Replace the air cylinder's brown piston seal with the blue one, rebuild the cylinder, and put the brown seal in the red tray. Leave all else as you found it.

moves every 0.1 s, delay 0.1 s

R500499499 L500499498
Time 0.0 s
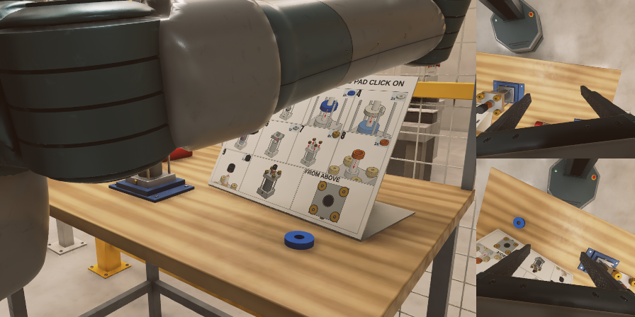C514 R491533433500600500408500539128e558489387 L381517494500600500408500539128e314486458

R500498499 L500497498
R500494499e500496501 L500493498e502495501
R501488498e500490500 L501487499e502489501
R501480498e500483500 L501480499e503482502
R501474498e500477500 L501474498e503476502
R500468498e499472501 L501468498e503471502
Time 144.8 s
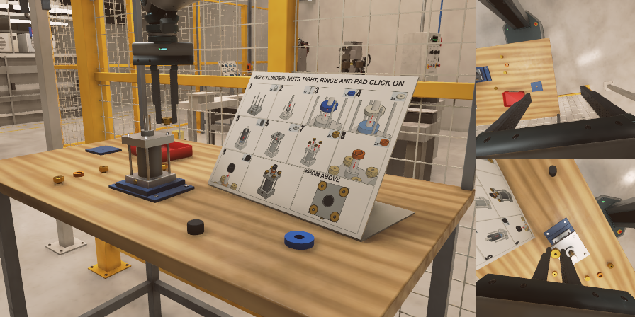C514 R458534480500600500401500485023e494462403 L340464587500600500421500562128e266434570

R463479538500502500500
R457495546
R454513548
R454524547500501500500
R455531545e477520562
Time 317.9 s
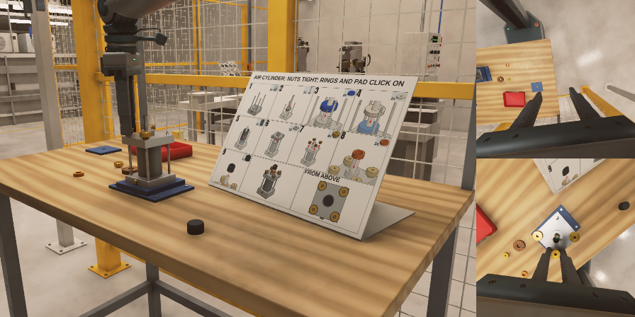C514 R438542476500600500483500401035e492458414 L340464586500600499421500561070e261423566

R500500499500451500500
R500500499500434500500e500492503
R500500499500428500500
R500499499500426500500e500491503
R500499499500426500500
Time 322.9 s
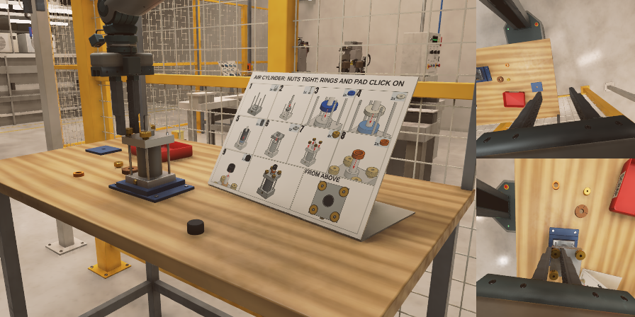C514 R437542476500600500581500559023e492451415 L340465586500600499421501561070e261424566

R500499499500574500500
R500499499500575500500e501509499
R500499499500575500500
R500499499500575500500e500508499
R500499499500574500500
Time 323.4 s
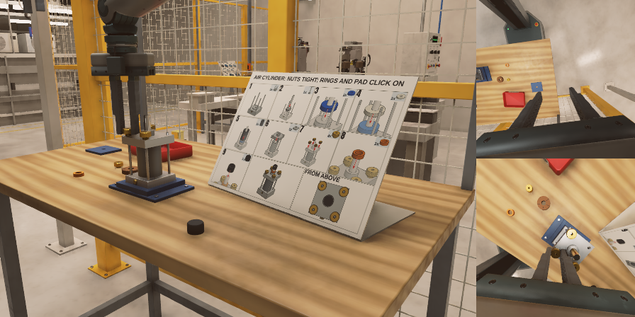C514 R437542476500600500589500454023e492454415 L340464586500600499421501561070e261423566

R500499499500574500500e500507499
R500499499500574499500
R500499499500575499500
R500499499500575499500e500509500
R500499499500567500515
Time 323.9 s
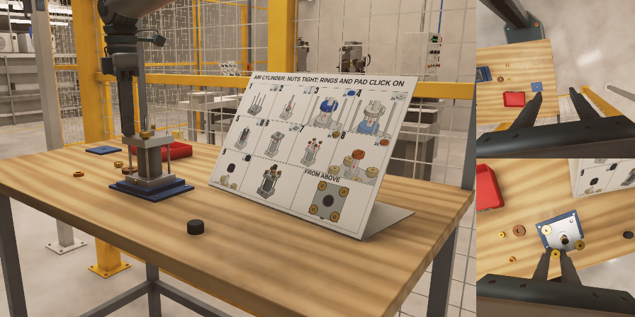C514 R437542476500600500520500402023e492457414 L340464586500600499421501561070e261423566

R500499499500530500507
R500499499500487500500e499497503
R500500498500452500500
R499499499500435500500
R499500499500429500500e500490504
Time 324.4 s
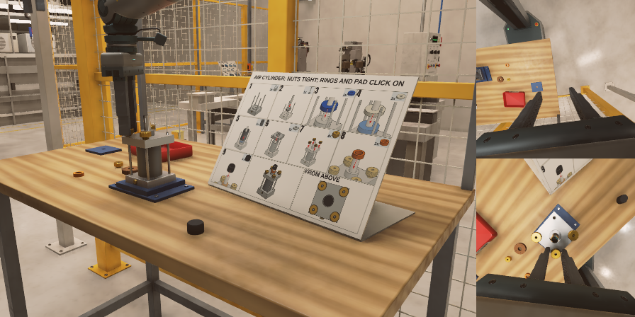C514 R438542476500600500517500401030e492457414 L340464586500600499421501561070e261423566

R499499499500427500500
R500499499500426500500
R500499499500426500500e500491503
R500499499500426500500
R500499498500426500500
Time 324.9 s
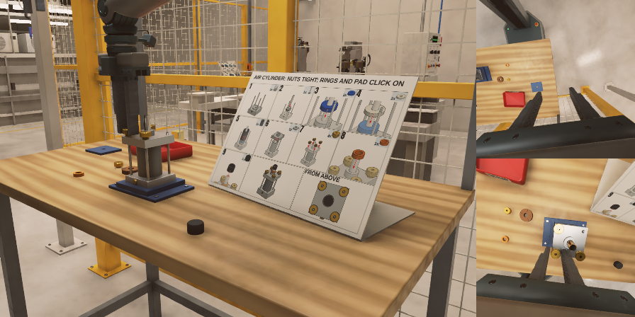C514 R437542476500600500587500451030e492453415 L340464586500600499421501561070e261423566

R500499499500426500500e500492502
R500499499500426500500
R500500499500426500500e499490504
R499499499500427500500
R499499499500427500500
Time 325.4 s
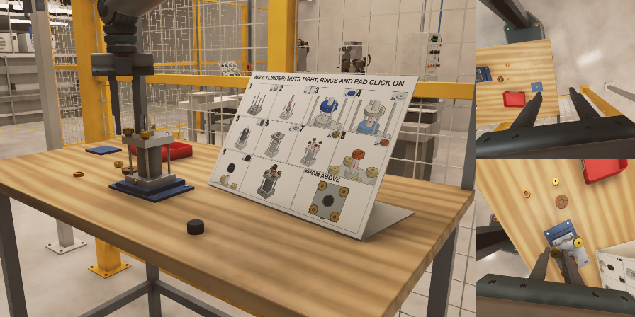C514 R437542476500600500589500547030e492450416 L340464586500600499421501561070e261423566

R499499499500427501500
R500499499500426500500e498492504
R500500499500426500500
R500499499500426500500
R500499499499426500500e500491503
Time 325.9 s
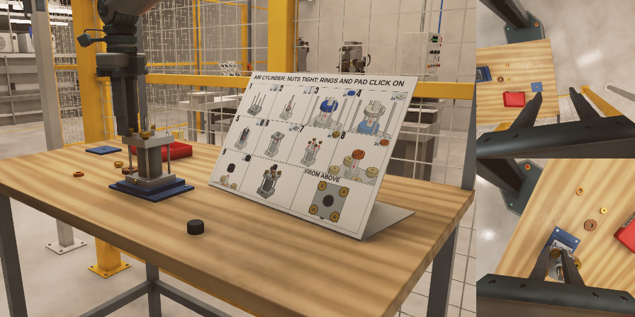C514 R437542477500600500510499600030e492447417 L340465586500600499421501561070e261424566

R500499498499426500500
R500499498500426500500e497490506
R499500498500426500500
R499499499500427500500
R500499499500427500500e498491505
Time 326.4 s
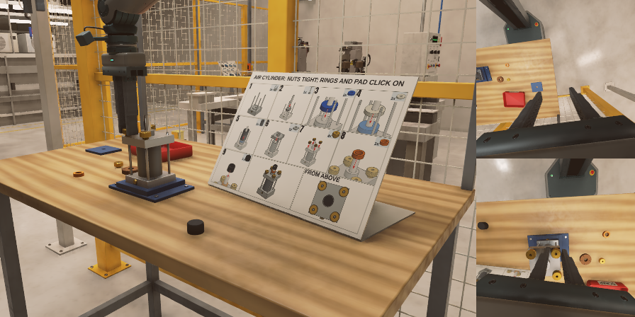C514 R437542476500600500422500563030e491444418 L340465586500600499421501561070e261424566

R500499499500427500500
R500499499500426500500
R500499499500430500500
R500499499500448500500
R500500499500470500500
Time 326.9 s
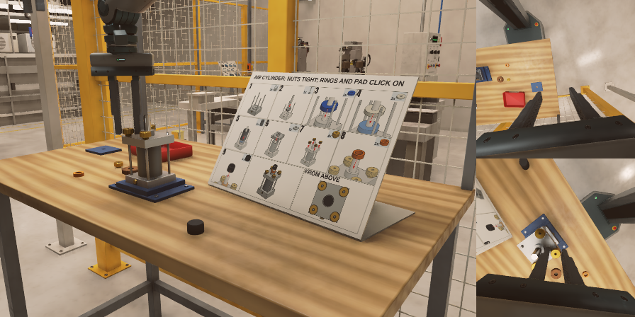C514 R437542476500600500404500471030e491441419 L340464586500600499421501561070e261423566

hold
hold
R500499498
hold
R500499498500503500470e499497502
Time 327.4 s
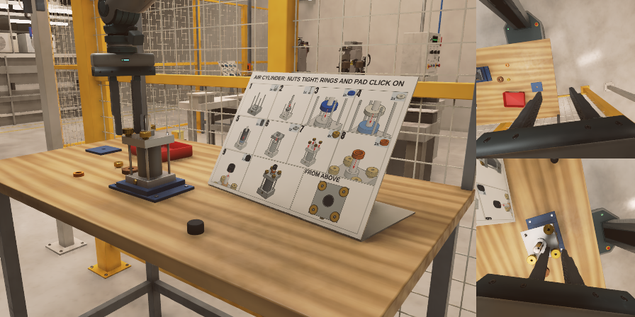C514 R437542476500600500411500455030e491441419 L340464586500600499421501561070e261423566

R500499499500522500500e499499502
R500499499500543500500
R500499499500561500500
R500499499500570500500e500508500
R500499499500573500500
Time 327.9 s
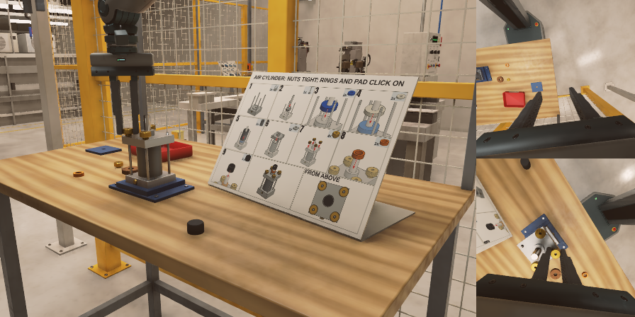C514 R437542476500600500400500506023e491443418 L340464586500600499421501561070e261424566

R500499499500573500500
R500500499500573500500e500508500
R500500499500574499500
R500499499500574499500
R501499499500574500500e500509499
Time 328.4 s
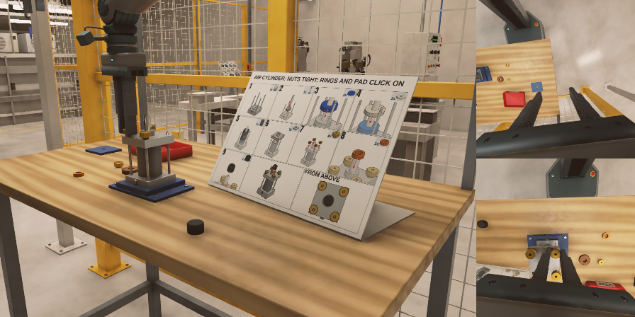C514 R437542476500600500450500587023e491445417 L340464586500600499421501561070e261423566

R501499499500574500500
R501500499500574500500
R501499498500574500500e500506499
R501499498500574500500
R501499498500574500500
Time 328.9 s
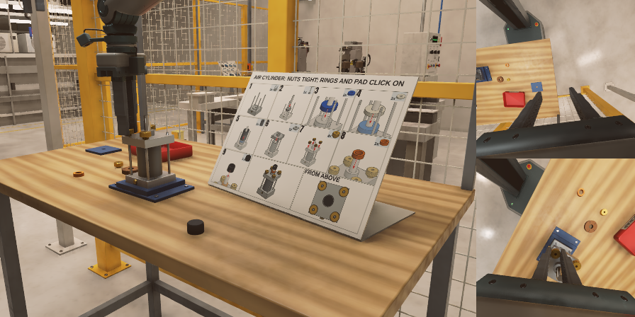C514 R437542477500600500545500589023e492449416 L340464586500600499421501561070e261424566

R500500498500574500500
R500500498500573500500e500507500
R500500498500573500500
R500500498500574500500
R500500499500574500500e501509499
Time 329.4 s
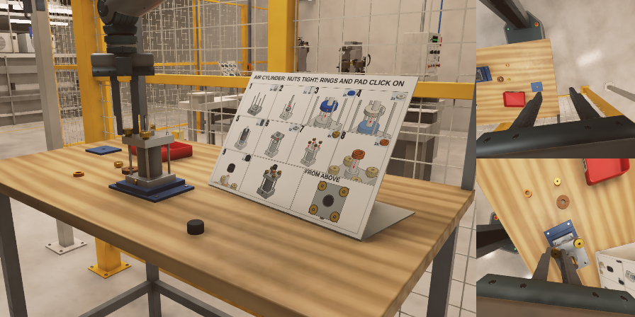C514 R437542476500600500600500502023e492452415 L340464586500600499421501561070e261423566

R500500499500575500500
R500500499500575500500
R500500499500575500500e500509499
R500500499500575500500
R500500498500575500500e500507499
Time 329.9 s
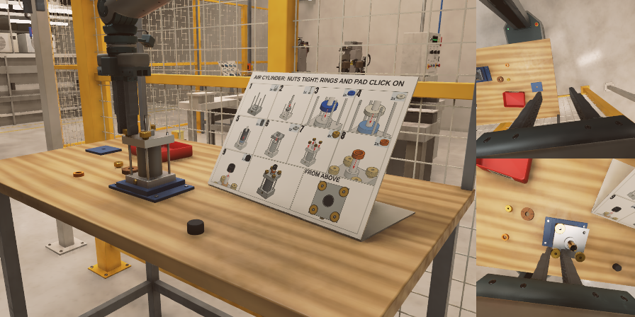C514 R437542477500600500565500424024e492455414 L340464586500600499421501561070e261423566

R500500498500575500500
R500499498500575500500
R500499498500572500500e499508500
R500499498500553500500
R500500498500531500500
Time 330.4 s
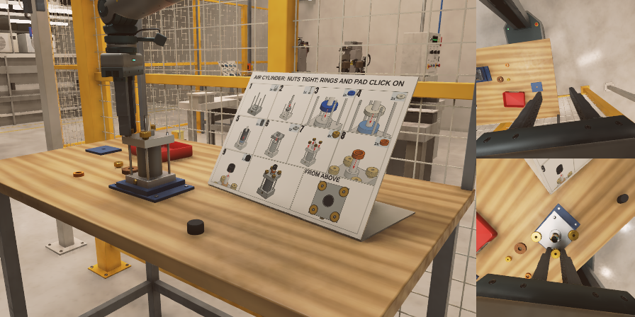C514 R437542477500600500472500404024e492458413 L340465586500600499421501561070e261423566

hold
hold
hold
hold
R500500498499501500514
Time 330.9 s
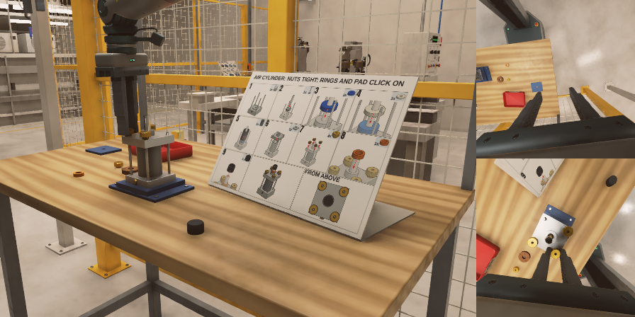C514 R437542477500600500465500406024e492459413 L340464586500600499421501561070e261423566

R500500498499501500507
hold
hold
R500497499
R499488500501498500500
R498478502501492500505
